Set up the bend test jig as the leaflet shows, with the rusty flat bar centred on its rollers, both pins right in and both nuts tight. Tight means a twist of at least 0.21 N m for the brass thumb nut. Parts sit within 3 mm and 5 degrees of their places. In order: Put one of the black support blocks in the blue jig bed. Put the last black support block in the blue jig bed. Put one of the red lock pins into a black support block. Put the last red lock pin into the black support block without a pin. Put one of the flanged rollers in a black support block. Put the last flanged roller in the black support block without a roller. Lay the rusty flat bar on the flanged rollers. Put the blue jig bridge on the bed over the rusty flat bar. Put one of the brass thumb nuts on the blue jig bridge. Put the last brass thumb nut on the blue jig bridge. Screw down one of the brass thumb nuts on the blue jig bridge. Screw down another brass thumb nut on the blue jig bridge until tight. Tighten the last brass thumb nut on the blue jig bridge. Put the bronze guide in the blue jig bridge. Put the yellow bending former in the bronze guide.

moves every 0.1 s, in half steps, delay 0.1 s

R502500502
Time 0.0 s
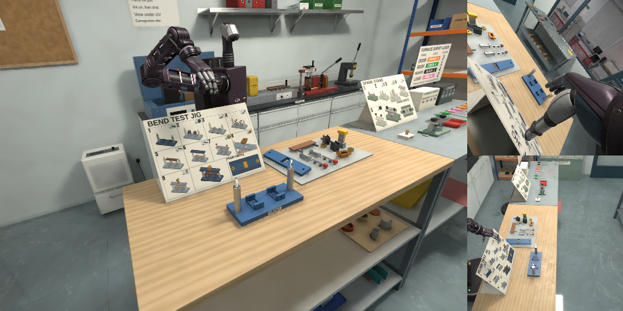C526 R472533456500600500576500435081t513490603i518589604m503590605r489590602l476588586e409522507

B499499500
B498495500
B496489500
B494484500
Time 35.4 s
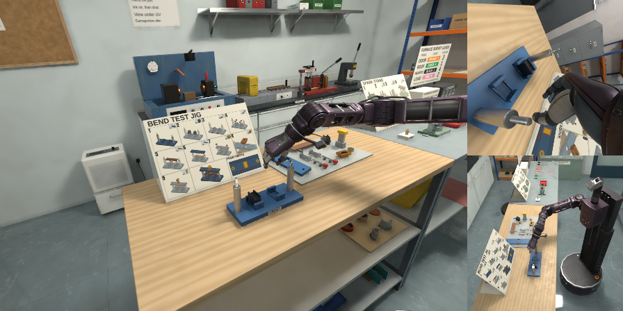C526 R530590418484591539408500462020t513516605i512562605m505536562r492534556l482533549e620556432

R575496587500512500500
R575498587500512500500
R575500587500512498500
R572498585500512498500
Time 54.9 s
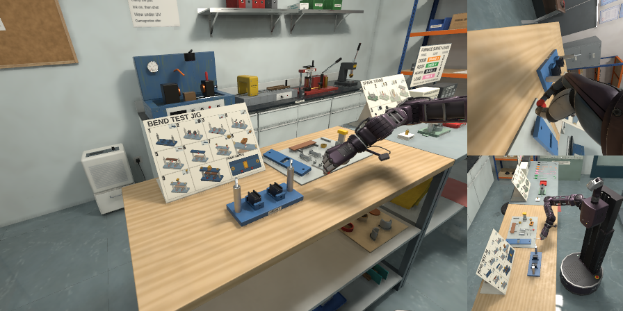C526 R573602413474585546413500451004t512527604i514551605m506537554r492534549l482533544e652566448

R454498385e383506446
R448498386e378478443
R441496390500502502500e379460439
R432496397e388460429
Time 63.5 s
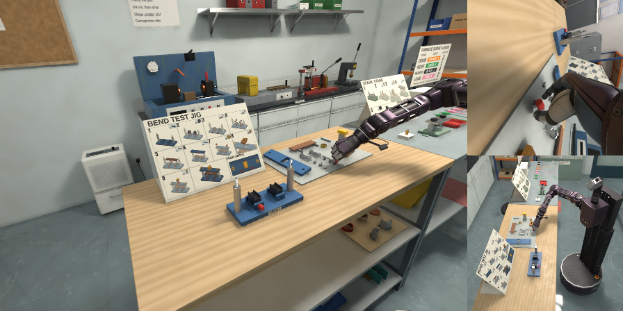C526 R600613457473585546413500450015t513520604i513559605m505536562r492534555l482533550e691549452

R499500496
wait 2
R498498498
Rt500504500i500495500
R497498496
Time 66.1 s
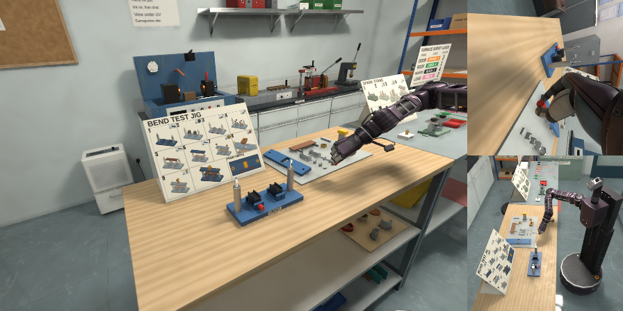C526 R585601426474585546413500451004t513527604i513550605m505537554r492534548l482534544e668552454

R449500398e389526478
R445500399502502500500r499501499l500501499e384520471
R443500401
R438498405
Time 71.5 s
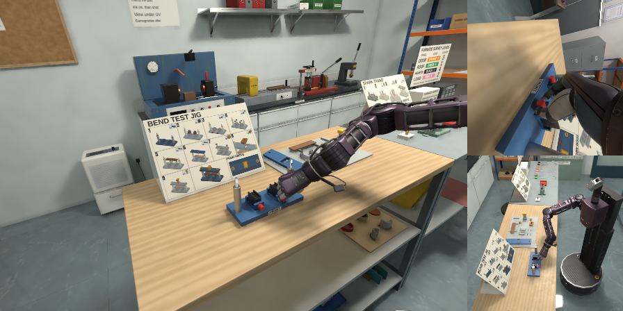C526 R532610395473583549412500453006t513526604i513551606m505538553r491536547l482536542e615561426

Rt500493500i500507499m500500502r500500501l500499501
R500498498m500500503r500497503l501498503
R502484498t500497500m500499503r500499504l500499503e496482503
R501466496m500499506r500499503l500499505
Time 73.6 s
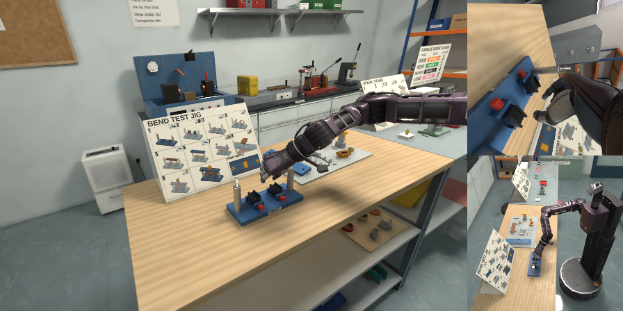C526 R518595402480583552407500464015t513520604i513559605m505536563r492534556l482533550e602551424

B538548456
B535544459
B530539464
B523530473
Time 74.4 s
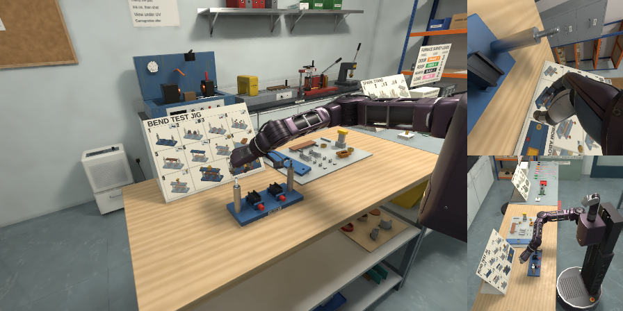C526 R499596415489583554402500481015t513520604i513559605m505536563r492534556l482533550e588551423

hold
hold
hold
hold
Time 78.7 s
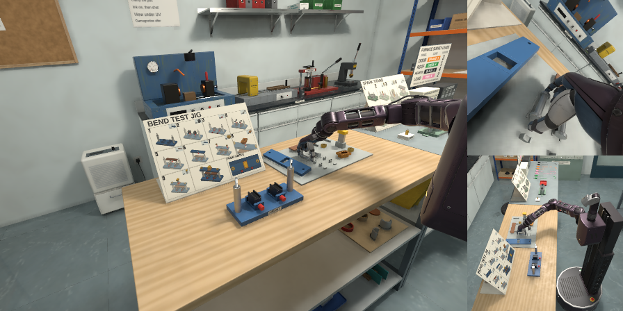C526 R573614474500600500451500587043t513501605i513578605m505536563r492534556l482533550e647557431

hold
Rt500504500i500494500
Rt500504500i500494500
Rt500504500i500494500
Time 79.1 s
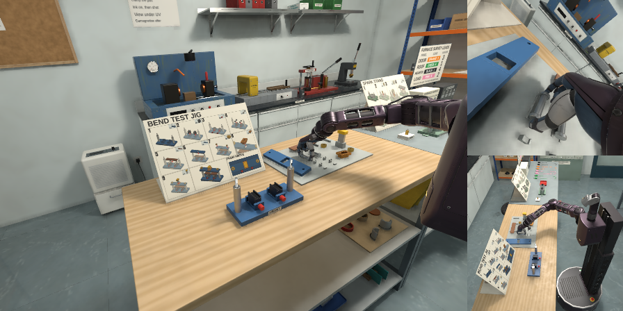C526 R573614474500600500451500587036t513505605i513571605m505536563r492534556l482533550e647557431

Ri500495500
Rm500500499
Rt500507500i500492500m500500498r500500498l500500498
Rt500508500m500500497
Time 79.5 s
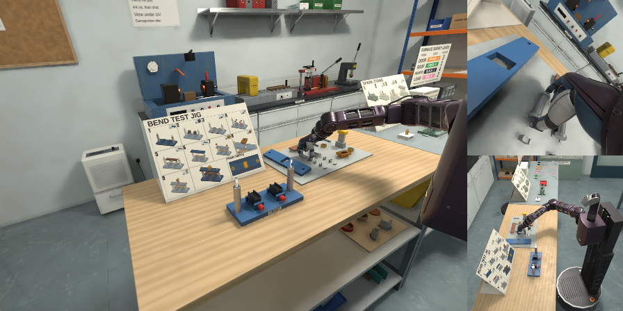C526 R573614474500600500451500587034t513506605i513569605m505536562r492534555l482533550e647557431

Rt500509500i500491499m500500497r500500497
R499496496m500500497l501500498
R497480496i501491499m500500497r500500498
R493462495r500500498l501500498
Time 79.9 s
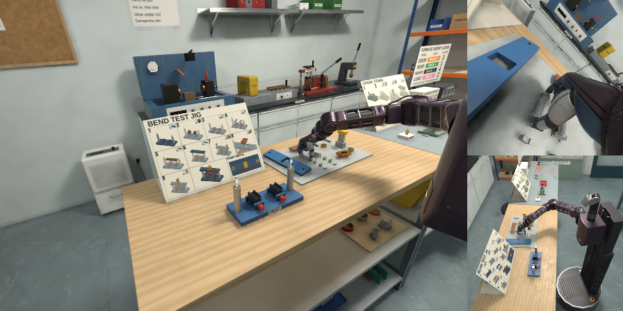C526 R572613474500600500451500587034t512506605i512568605m505536558r492534552l483533547e647557431

R473450487m500500497r500500498l500500498
R450450475
R421458465m500500498r500500498l500500498
R408470458e427496511
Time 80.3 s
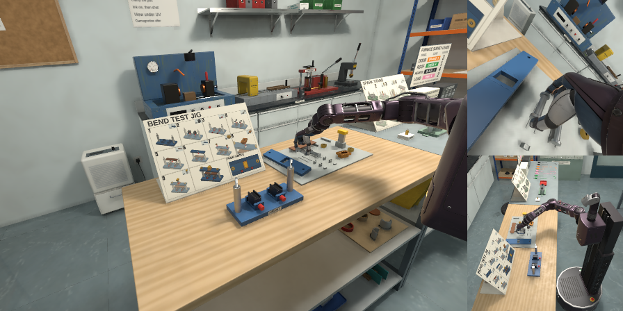C526 R564604470500600500451500587034t512506605i513568605m505536555r492534550l482533545e641555432

R403478444t501510500m500501498r500501498l500501499e420498508
R410480431e423498503
R420482416e429484502
R427480411502502502500e431464502
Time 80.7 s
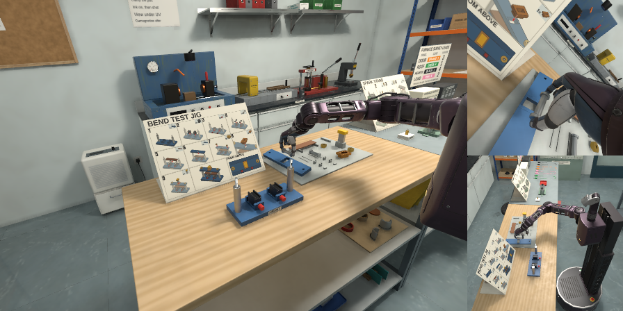C526 R546600458500600500451500587034t513506605i513568605m505537553r492535549l482534544e626554433

R434482405e433454499
R437482401t500509500r500501499l500501499e425442495
R441482400e422438489
R445482399
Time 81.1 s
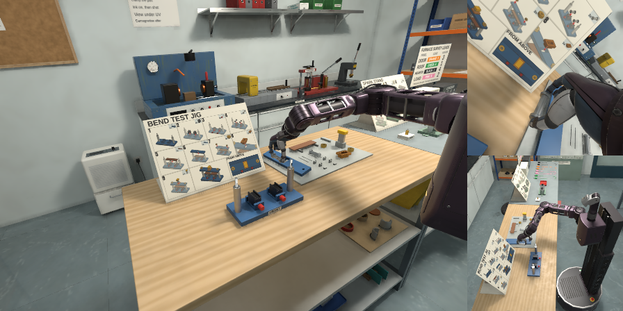C526 R533597439499600501452499588034t513506605i513568605m505537553r492535548l482535543e611543433

R446482397
R448484394
R449484398e406396448
R448486396e401386433
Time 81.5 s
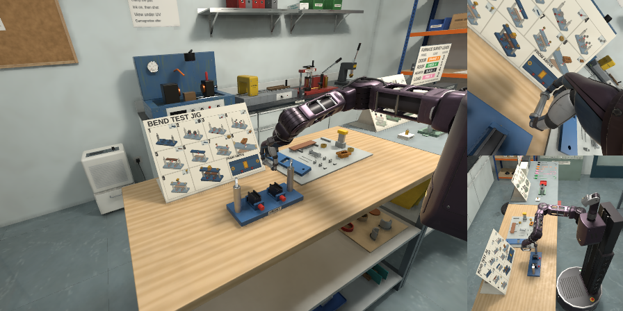C526 R522594419499600500451499587034t513506605i513568605m505537553r492536548l482535543e594534426

R451488398500502500500e407410423
R451496400498502498500e417444421
R455506411e426472427
R464514426e441494441
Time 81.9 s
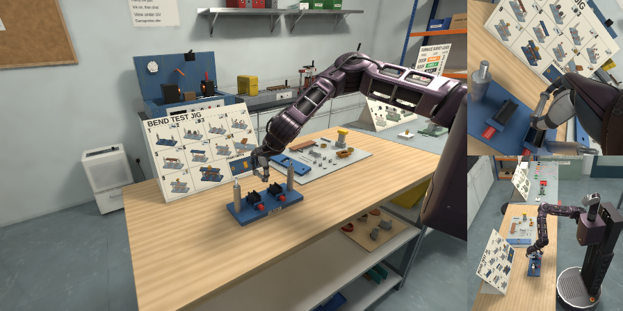C526 R512594400500600500452500588034t513506605i513568605m505537553r492536548l482535543e577520411

R477526449e459510461
R489532474e475516479
R496522491
hold
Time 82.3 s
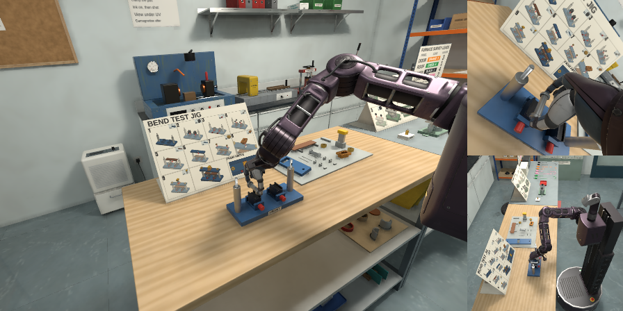C526 R509599394500600500452500588034t513506605i513568605m505537553r492536548l482535543e571522405

hold
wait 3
R502500500
hold
hold
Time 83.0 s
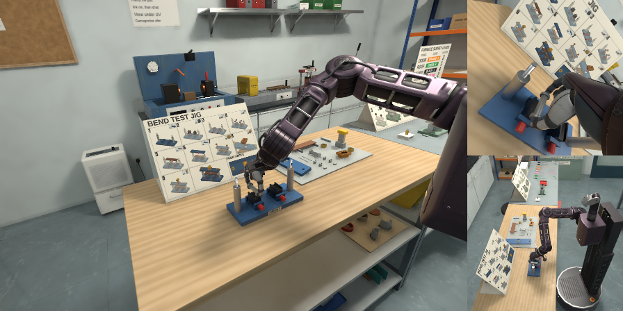C526 R509599394500600500452500588034t513506605i513568605m505537553r492536548l482535543e571523406

hold
R502506498500502502500
R502512498
R502516498
R500514498
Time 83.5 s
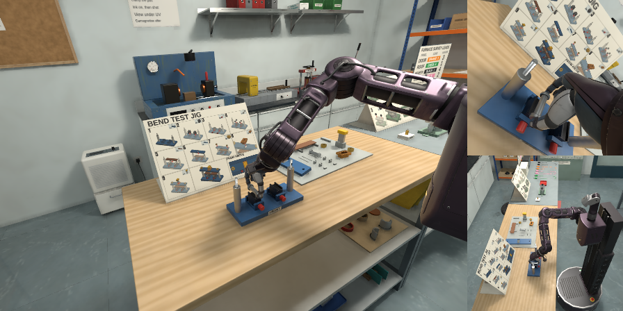C526 R509601394499600500453500588034t513506605i513568605m505537553r492536548l482535543e571524406

R500512498
R500508498
R502504498
hold
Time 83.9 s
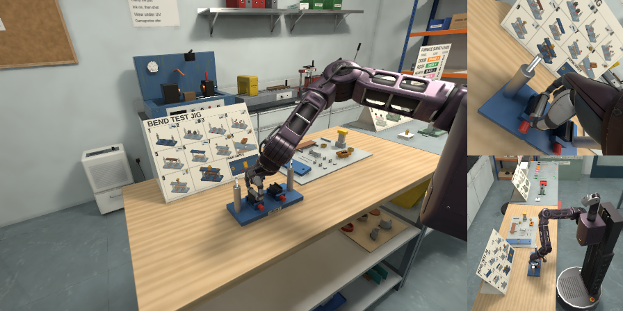C526 R509603394499600500453500588034t513506605i513568605m505537553r492536548l482535543e570525406

R502500498
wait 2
Rt500505500i500496500
Rt500499500i500499500
Rt500498500i500502500
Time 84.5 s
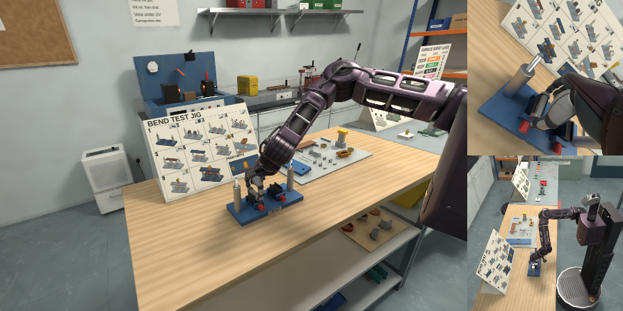C526 R509603394499600500453500588035t513506605i513569605m505537553r492536548l482535543e570525406

R500500498t500496500i500504500
Rt500494500i500508500m500500502r500500501l500500501
R500496498t500496500m500500505r500500503l500500503
R502478498t500499500r500499503l500499503
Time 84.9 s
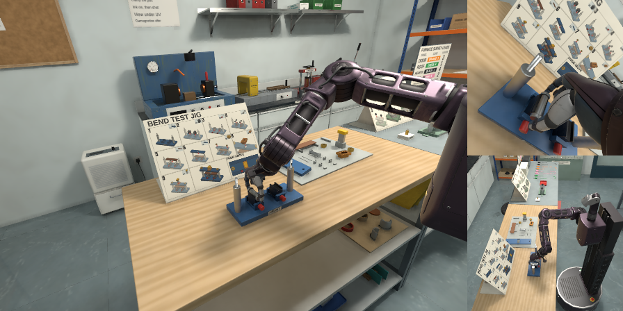C526 R509603394499600500453500588044t512500605i513576605m505537555r492535549l482535544e570526406

R505458503m500500505r500497504l501498505
R517450525m500500504r500498503l501498503
R536458554t500501500m500499504r500499503e548464537
R549472580l500500502e565468550
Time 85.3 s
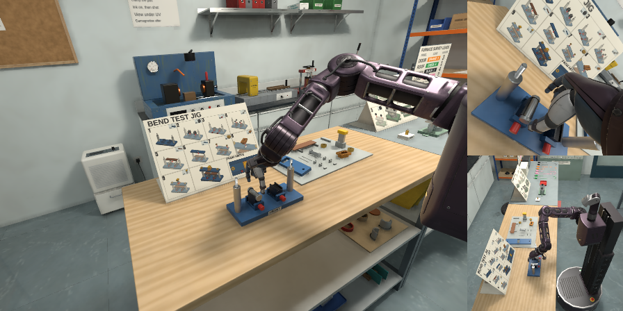C526 R512595399499600500453499588043t513501605i513577605m505537561r492533553l482533548e576520410

R558486594m500500501
R563496599r500500501
R564500601r500500501
R563504599502498500500
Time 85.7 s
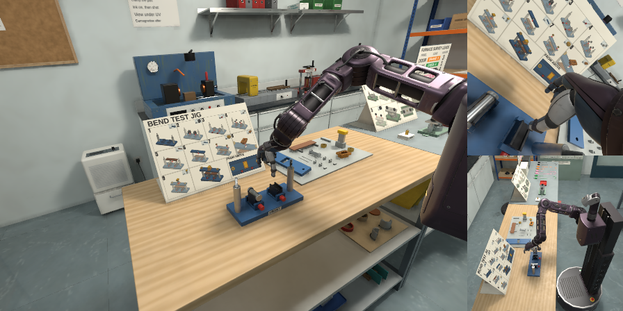C526 R524594418499600500453500588043t513501605i513577605m505537562r492533555l482533550e591518421

R563506599r500501501
R563508599e588526543
R563508599e594542542
R565510597
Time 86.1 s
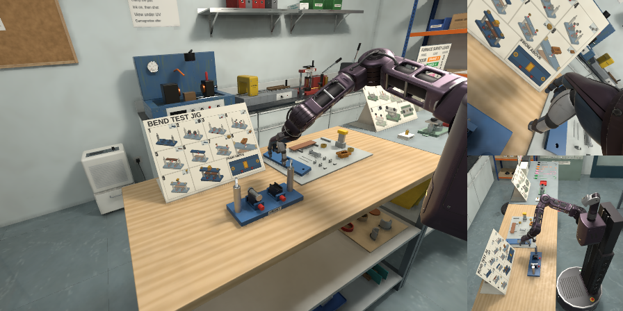C526 R537595438499600500452499588043t513501605i513577605m505537562r492534555l482533550e609523430

R567510597e584536524
R570508592500498498500e585534517
R574508591e584530511
R577508588e575520505
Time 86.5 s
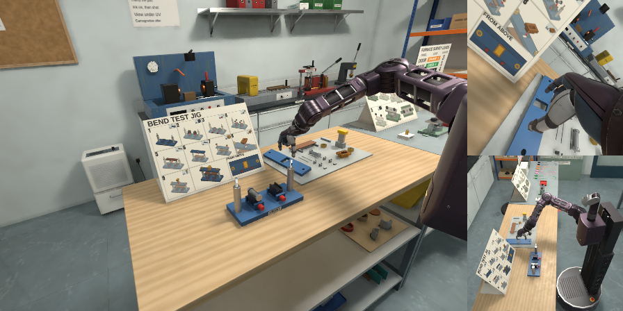C526 R551597457500600500451500587043t513501605i513577605m505537562r492534556l482533550e626529434

R583510585e574522501
R589508574e581524496
R595508566
R601514553502498500500
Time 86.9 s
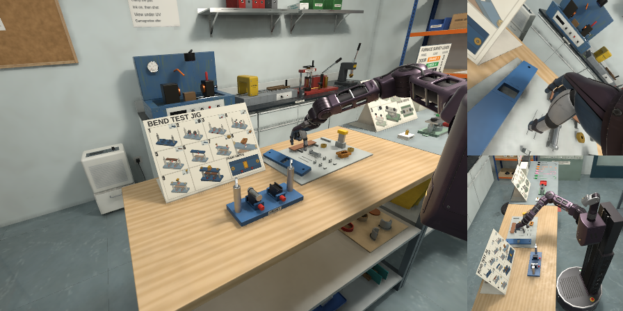C526 R568600473500600500451500587043t513501605i513577605m505537562r492534556l482533550e641534433

R601522543
R584540530
R557554521
R527556511
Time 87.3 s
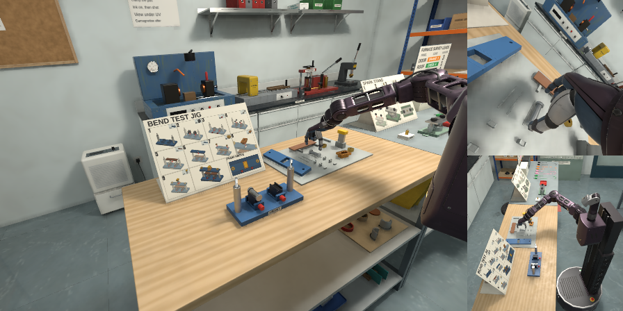C526 R585607480500600501450500587043t513501605i513577605m505537562r492534556l482533550e652538431

R509548502
R500528498
hold
hold
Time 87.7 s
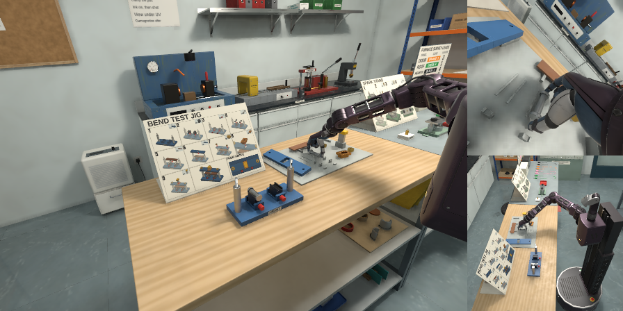C526 R586614481500600501450500587043t513501605i513577605m505537562r492534556l482533550e651541431

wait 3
R497498496
hold
hold
R500498498
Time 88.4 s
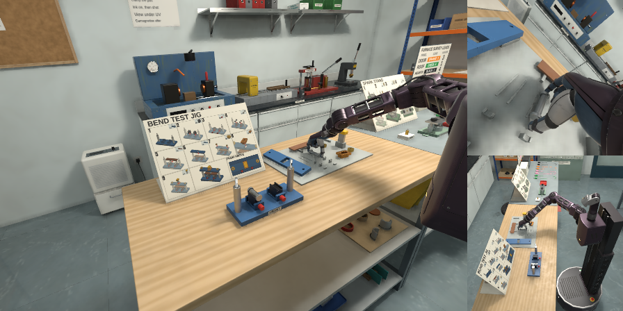C526 R586613481500600501450500587043t513501605i513577605m505537562r492534556l482533550e651541431

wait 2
R500500500
R500502500498500500500t500503500i500495500
hold
Rt500503500i500495500
Rt500503500i500495500
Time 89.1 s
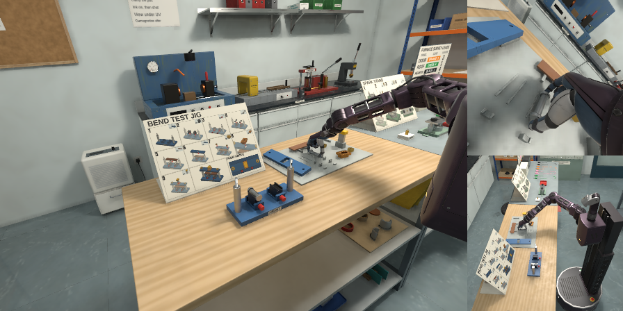C526 R586614481500600500450500587039t513504605i513573605m505537562r492534556l482533550e651541431

Rt500503500i500495500
Rt500503500i500495500
Rt500499500i500499500
Rt500504500i500495500r500500499l500500499
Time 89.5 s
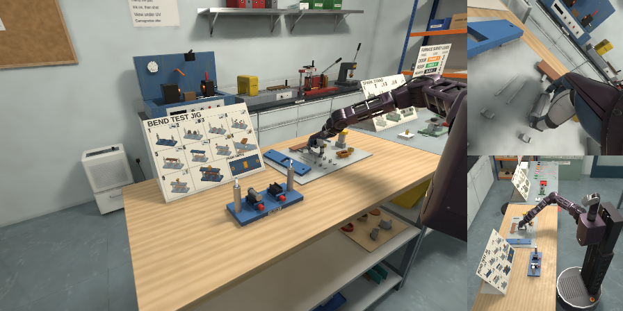C526 R586614481500600500450500587035t513505605i513570605m505537562r492534556l482533550e651541431

Rt500508500i500492500m500500497r500500497l500500498
hold
R500496498t501509500i501491499l501500498
R497482496m500500497r500500498l501500498
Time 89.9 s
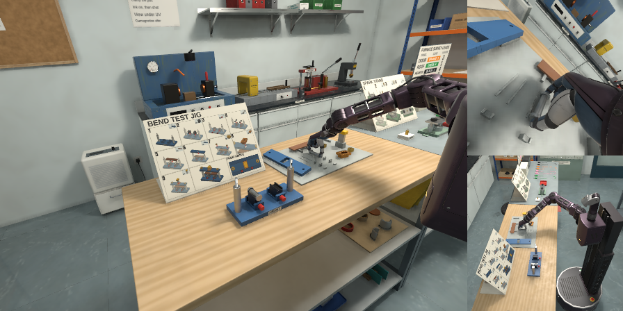C526 R586614481500600500450500587034t512506605i512568606m505537560r492534553l482533548e651541431

R492466491r500500498
R474456475m500500497r500500498l500500498
R457456458
R437460443500502500500t500509499m500500498r499500498l500500498
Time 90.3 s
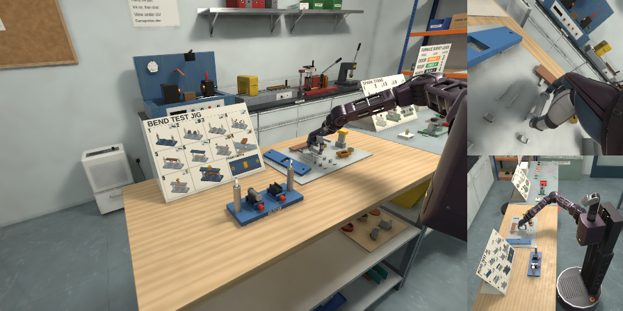C526 R583608479500600500450500587034t513506605i513568605m505537556r492534551l483533546e651539431

R425464434
R420470429m500500498r500501498l500501498
R419474425
R417478425
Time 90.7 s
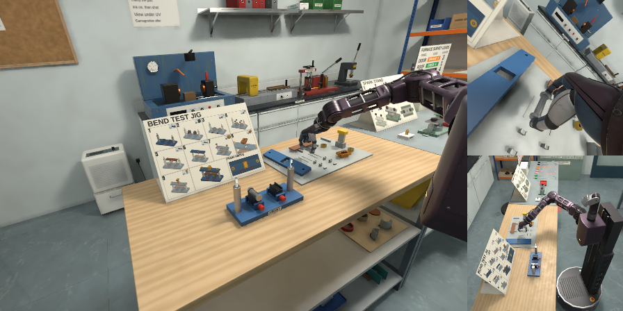C526 R569601466500600500451500587034t513506604i513568605m505537554r492534549l482534544e642536433

R419480425e430486508
R419482423t500509500m500501499r499501499e421480504
R419482421
R422482420500502500500
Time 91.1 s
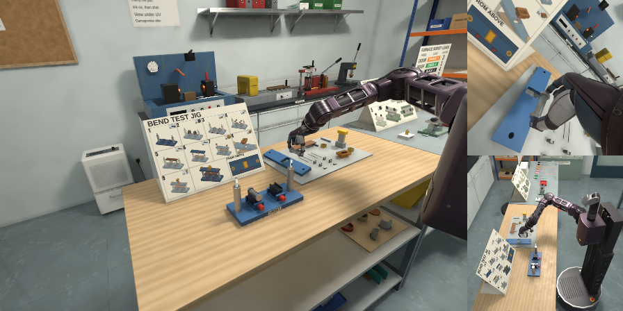C526 R552598451500600500451500587034t513506604i513568605m505537553r492535548l482534544e627533434

R424480418e414486491
R429482414e413468483
R433480410e409454474
R442480406e409444463
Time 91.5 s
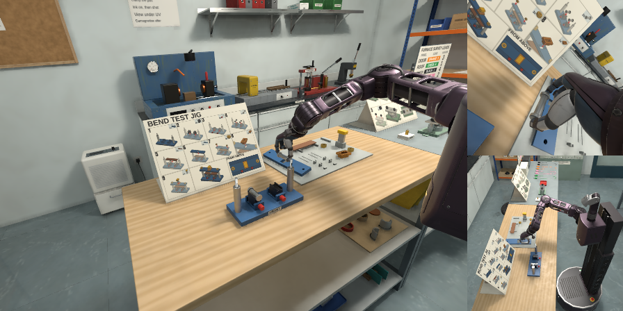C526 R538594436500600500452500588034t512506604i513568605m505538553r491535548l482534543e610528431

R451480400e414440456
R467486397e423444452
R480492394e428444445
R491508408e439460451
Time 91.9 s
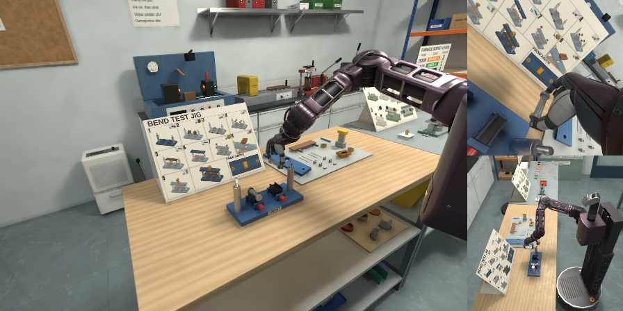C526 R529592416500600500452500588034t512506604i513568605m505538553r491535548l482534543e594517422

R495524427e448490464
R497536458
R498538480
R499524496
